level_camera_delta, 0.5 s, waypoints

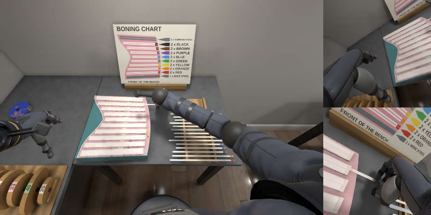R -20 664 509, -7 100 0, 13 1 99, 0, tips 17 37 106, 19 54 108, 7 44 70, -10 40 62, -21 40 56. L -338 435 210, 0 100 0, 22 0 -98, 96, tips 15 12 123, 21 -106 124, 4 -106 125, -13 -107 122, -28 -104 102. Base. Head -13 53. Camera 1469, 0 80 60, 100 0 0

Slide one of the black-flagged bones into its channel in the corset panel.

R460500501502500500500t501501500i500500500m500500500r500500500l500500500 L500500500 B500500500 E501500
